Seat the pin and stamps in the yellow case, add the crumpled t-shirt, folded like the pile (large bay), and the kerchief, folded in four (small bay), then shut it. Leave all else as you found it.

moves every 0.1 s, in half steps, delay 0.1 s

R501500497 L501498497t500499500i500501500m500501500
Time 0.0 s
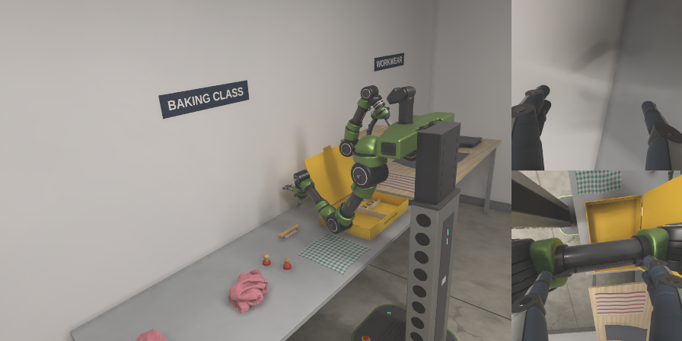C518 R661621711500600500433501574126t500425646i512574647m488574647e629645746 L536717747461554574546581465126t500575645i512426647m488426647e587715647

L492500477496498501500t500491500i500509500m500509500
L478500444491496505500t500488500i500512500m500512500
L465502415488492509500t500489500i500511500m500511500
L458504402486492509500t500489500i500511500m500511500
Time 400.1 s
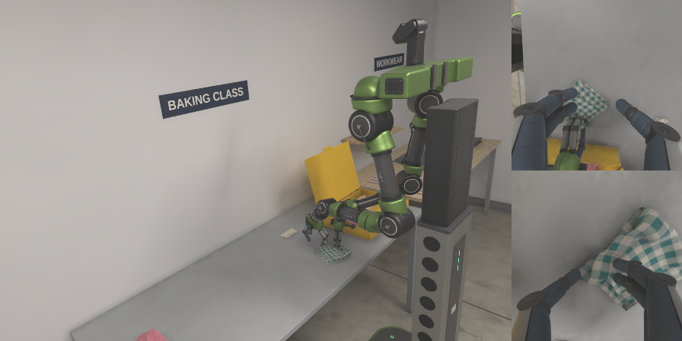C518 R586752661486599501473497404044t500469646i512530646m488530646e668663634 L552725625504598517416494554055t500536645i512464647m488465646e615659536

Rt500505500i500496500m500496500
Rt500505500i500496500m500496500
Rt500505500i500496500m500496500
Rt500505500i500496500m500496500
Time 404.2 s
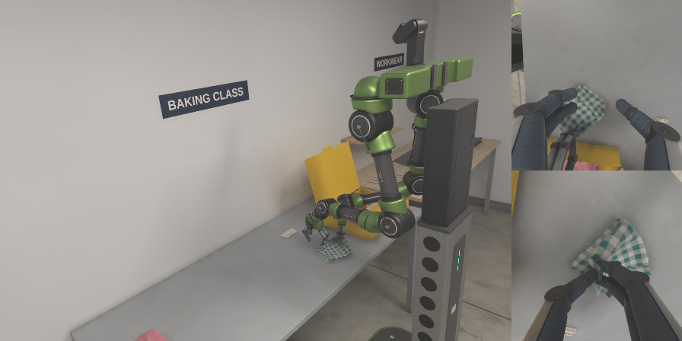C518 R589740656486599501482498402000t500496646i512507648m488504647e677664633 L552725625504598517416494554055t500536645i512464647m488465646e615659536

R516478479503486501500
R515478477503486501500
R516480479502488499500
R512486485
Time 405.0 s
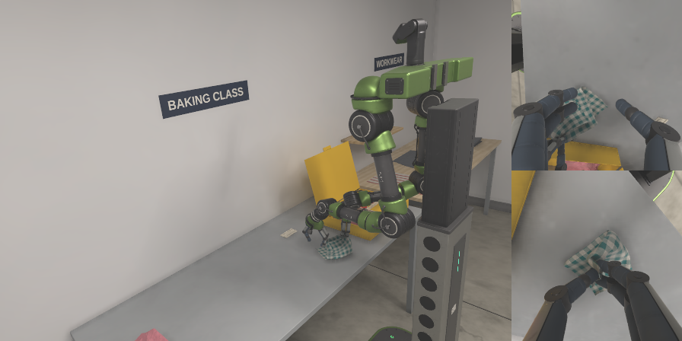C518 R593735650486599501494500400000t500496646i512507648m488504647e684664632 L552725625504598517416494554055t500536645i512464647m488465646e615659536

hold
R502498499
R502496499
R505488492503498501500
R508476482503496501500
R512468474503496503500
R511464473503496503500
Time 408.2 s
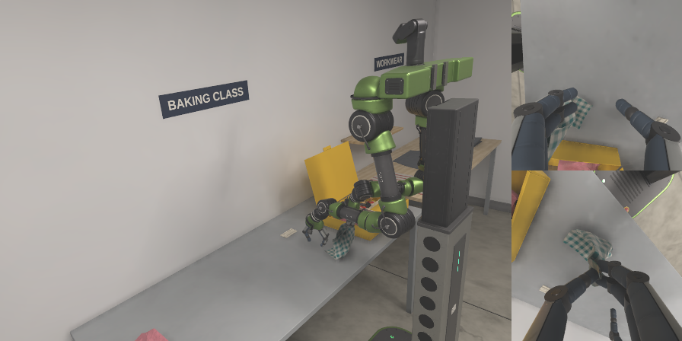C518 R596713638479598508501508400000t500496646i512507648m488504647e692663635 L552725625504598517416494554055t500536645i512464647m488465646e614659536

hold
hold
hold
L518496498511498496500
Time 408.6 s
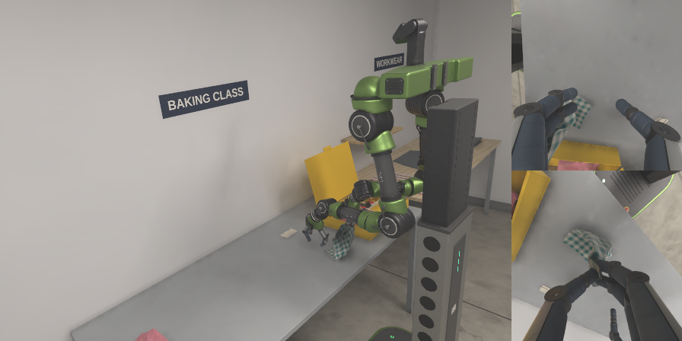C518 R596713638479598508501508400000t500496646i512507648m488504647e692663635 L552725625504598517416494554055t500536645i512464647m488465646e614659536

L537496495522496490500
L551496494529494487500
L554496495531494487500
L554496495531492487500
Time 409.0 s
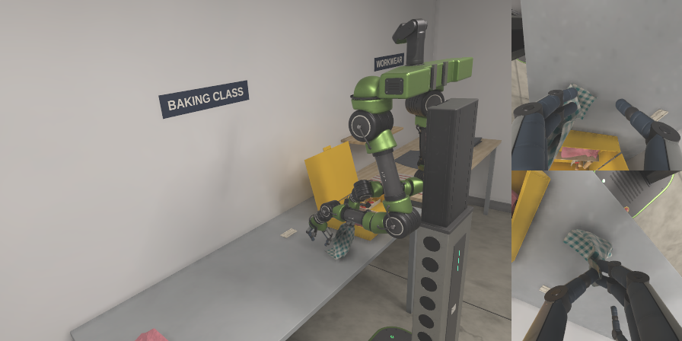C518 R596713638479598508501508400000t500496646i512507648m488504647e692663635 L559725625510595531414492550055t500536645i512464647m488465646e620657530

L554496495533492486500
L554496497533492486500
L550498497531494487500
L535498498522496490500
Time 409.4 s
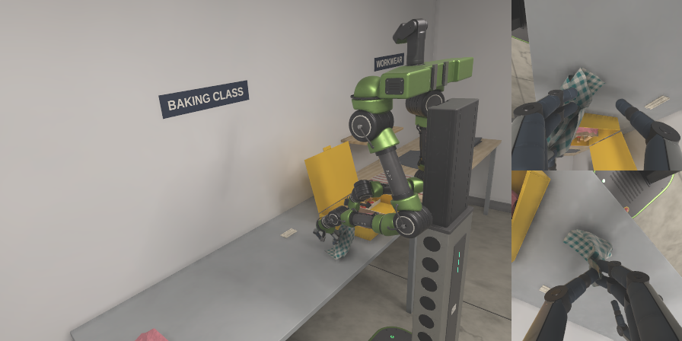C518 R596713638479598508501508400000t500496646i512507648m488504647e692663635 L567724624515587547411490545055t500536645i512464647m488465646e624653525

hold
hold
hold
hold
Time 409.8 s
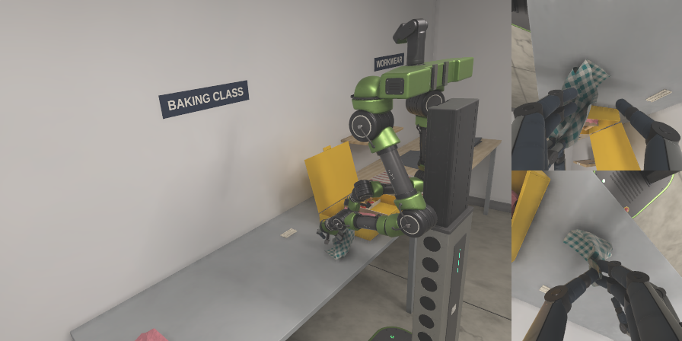C518 R597712638479598508501508400000t500496646i512507648m488504647e692663635 L571723624517583554410490543055t500536645i512464647m488465646e626651522

hold
hold
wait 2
L507504508t500495500i500505500m500505500
L515506518
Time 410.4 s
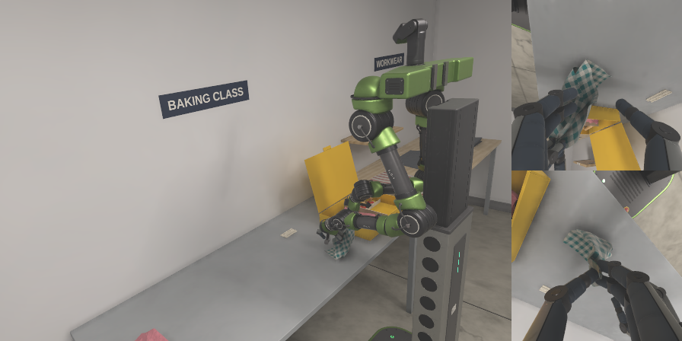C518 R597712638479598508501508400000t500496646i512507648m488504647e692663635 L571724625517583554410490543053t500535645i512465647m488465646e626651522

L521508524t500495500i500505500m500505500
L522506526t500499500i500501500m500501500
L523508523t500494498i500505499m500505499
L523508523t500498500i500503500m500503500
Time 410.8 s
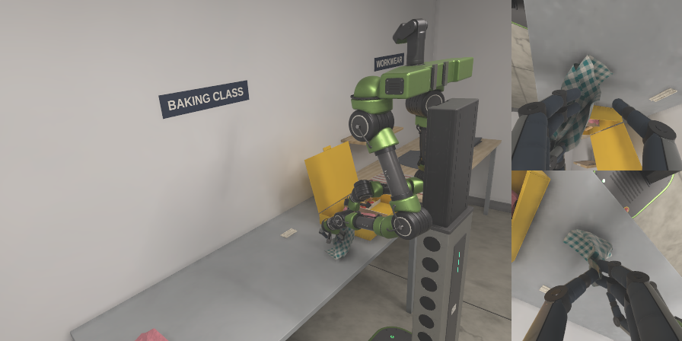C518 R596713638479598508501508400000t500496646i512507648m488504647e692663635 L574725629517583554410490543044t500530645i512470646m488470646e619652520

L523508523t500495499i500504499m500504499
L521506524t500501501i500500501m500499501
L515504518m500500501
hold
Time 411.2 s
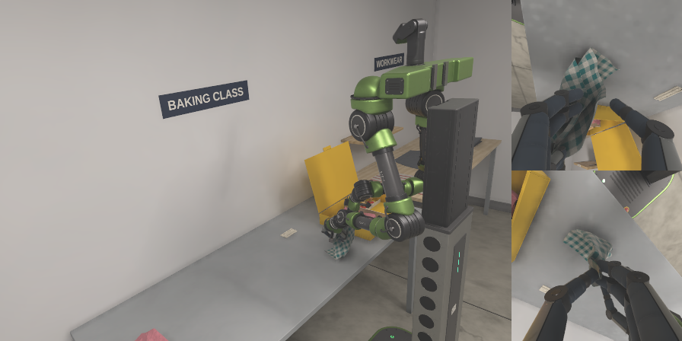C518 R596713638479598508501508400000t500496646i512507648m488504647e692663635 L578727633517583554410490543040t500528645i512472647m488472647e613654519

hold
hold
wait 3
L503500503t500495500i500506500m500506500
L502502506
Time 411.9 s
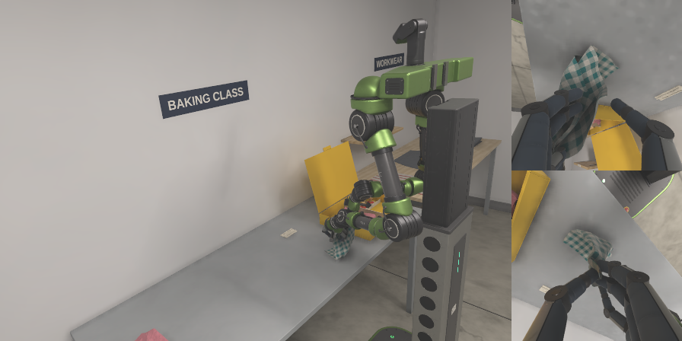C518 R596713638479598508501508400000t500496646i512507648m488504647e692663635 L578727633517583554410490543040t500529646i512472647m488472647e613654520

L503504508t500495500i500506500m500506500
L501504508t500495500i500506500m500506500
Lt500495500i500506500m500506500
Lt500495500i500506500m500506500
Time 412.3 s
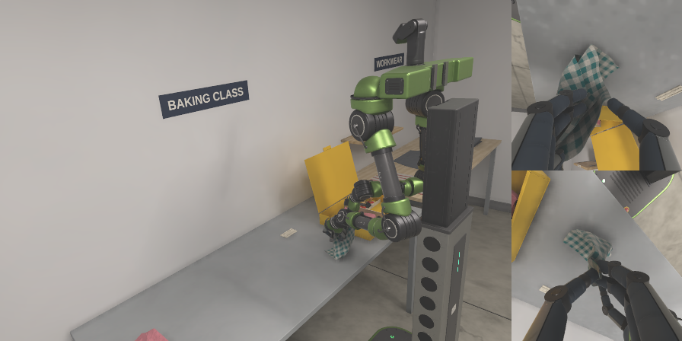C518 R596713638479598508501508400000t500496646i512507648m488504647e692663635 L578727635517583554410490543026t500522646i512479647m488480647e612654521

Lt500495500i500506500m500506500
Lt500495500i500506499m500506499
Lt500495500i500506499m500506499
Lt500495500i500506500m500506500
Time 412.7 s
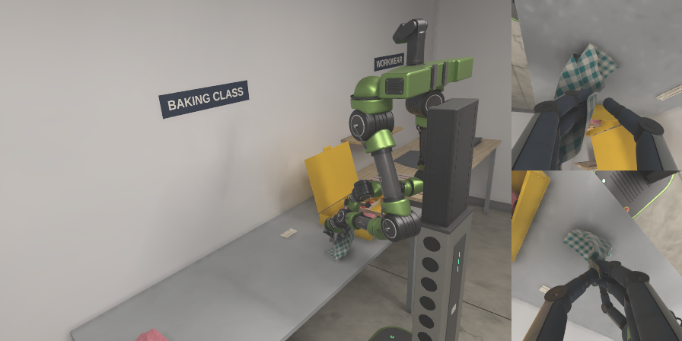C518 R596713638479598508501508400000t500496646i512507648m488504647e692663635 L578727635517583554410490543013t500516646i512486647m488487647e612654521

Lt500495500i500505500m500505500
Lt500495500i500505500m500505500
Lt500495500i500506500m500505500
Lt500495500i500505500m500505500
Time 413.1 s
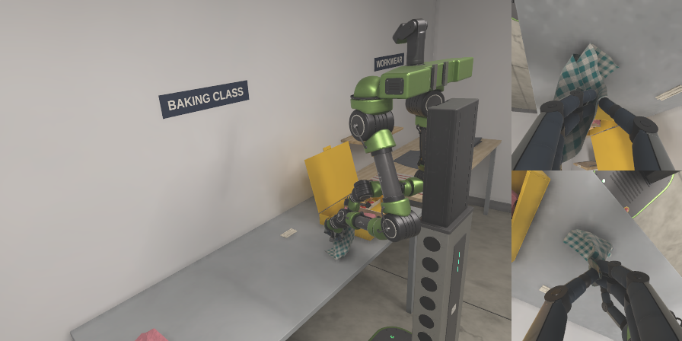C518 R596713638479598508501508400000t500496646i512507648m488504647e692663635 L578727635517583554410490543001t500510646i512492647m488493647e612654521

Lt500495500i500505500m500505500
Lt500494499i500506499m500506499
Lt500493499
Lt500489495i500509496m500509496
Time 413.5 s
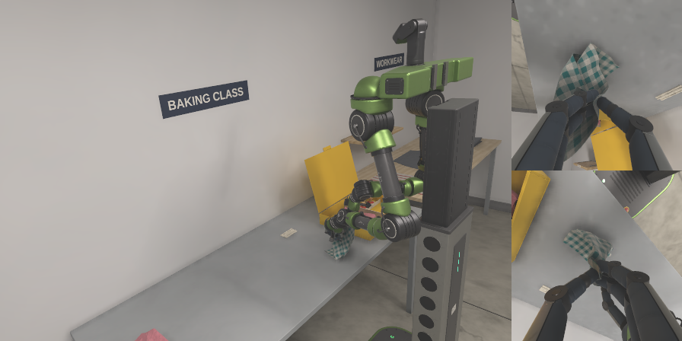C518 R596713638479598508501508400000t500496646i512507648m488504647e692663635 L578727635517583554410490543000t500508647i512495648m488495648e612654521

Lt500481490i500516492m500516492
Lt500474484i500522488m500522488
hold
Lt500477486
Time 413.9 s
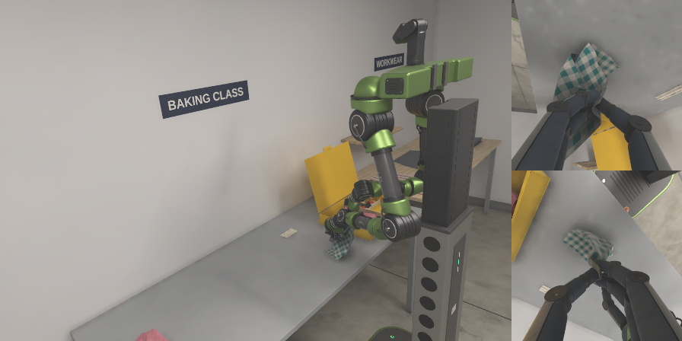C518 R596713638479598508501508400000t500496646i512507648m488504647e692663635 L578727635517583554410490543000t500505645i512496647m488497647e612654521

hold
hold
hold
hold
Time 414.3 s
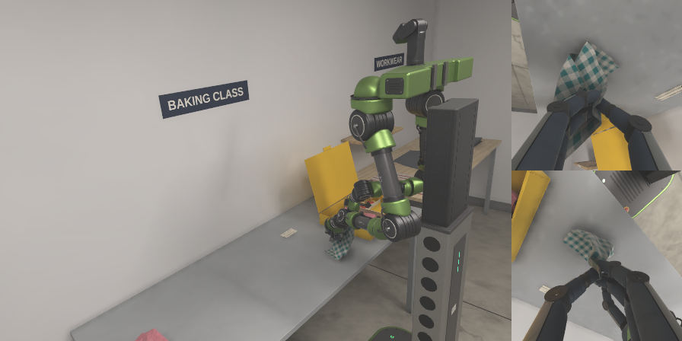C518 R596713638479598508501508400000t500496646i512507648m488504647e692663635 L578727635517583554410490543000t500505645i512497647m488497647e612654521

hold
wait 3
R500492500502494499500 L495482498496502499500
R499484503502490499500 L489466493491504499500
R498478505502486499500 L486452490487508498500
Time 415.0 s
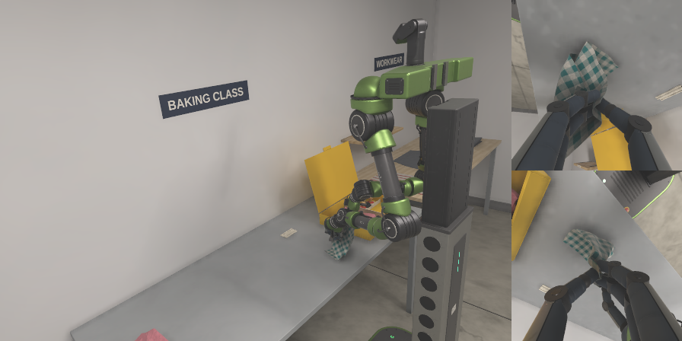C518 R596712638480598508504509400000t500496646i512507648m488504647e692663635 L577725634518584552411491544000t500505645i512497647m488497647e613654521

R498478505502486499500 L488450490487508498500
R498478505502486499500 L488450490487510498500
R496478506504486499500 L486450490487508498500
R496478506504486499500 L486448490487510498500
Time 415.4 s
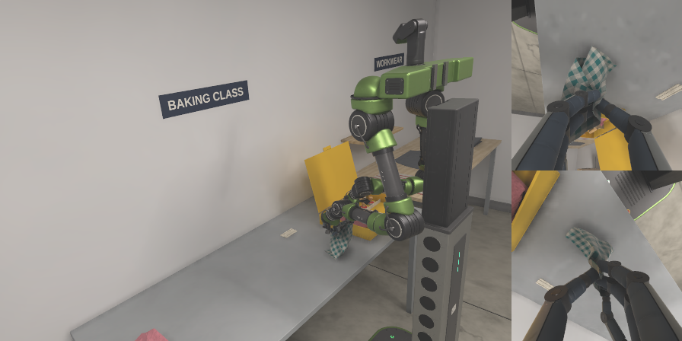C518 R595708639479598507512510401000t500496646i512507648m488504647e693663635 L575716632521587544413496549000t500505645i512497647m488497647e616654523

R496478506501486497500 L486448490487510498500
R498478505502486499500 L486450490486510497500
R498478505502486499500 L486450490486508497500
R498478505504486499500 L486450490487508498500
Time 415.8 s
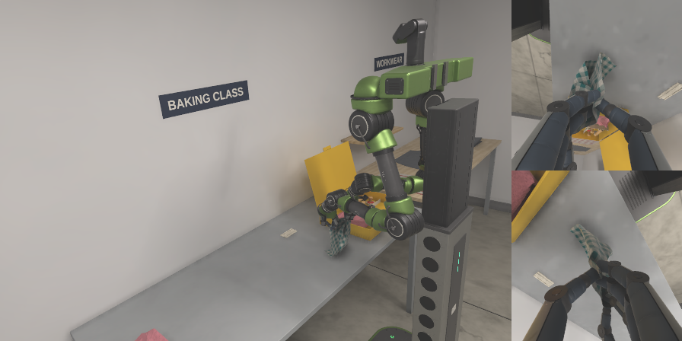C518 R595705640480598507519511403000t500496646i512507648m488504647e693663635 L573709631524590536416501554000t500505645i512497647m488497647e617655526

R496476506502486499500t500525485 L485450493487508500500
R488472515502488499500 L479452501491506503500
R481466524501490497500 L473456514494504506500
R473462531501490497500 L470458522497504510500
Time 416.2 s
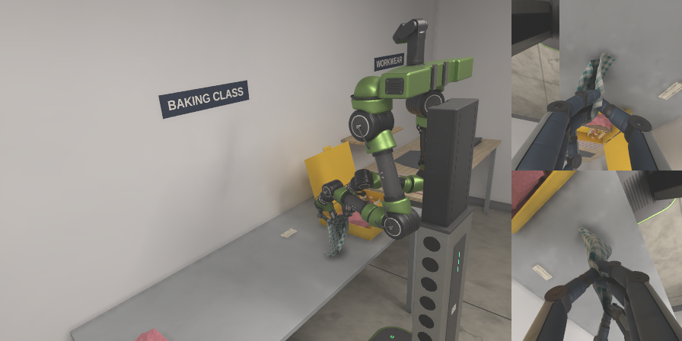C518 R592699642479598506528512405000t500496646i512507648m488504647e692663634 L569700630525592529418504558000t500505645i512497647m488496647e615658532

R471462532502490499500 L468460524498504511500
R469462532502490499500 L466458525498504511500
R472462534502490499500 L466458525498502511500
R472460534502490499500 L468458524500502511500
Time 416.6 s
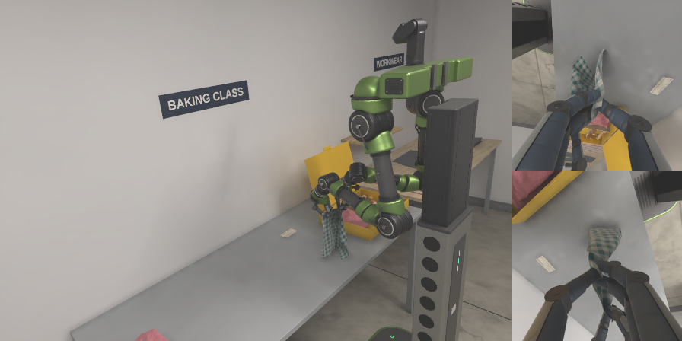C518 R586692648480598505534512407000t500497646i512507648m488504647e686663633 L564693635520594527420500560000t500505645i512497647m488496647e611660538

R472462534500490500500 L469462526500502511500
R466472542 L462472535499502509500
R461486550 L454484544500500506500
R455494557502498499500 L449492553
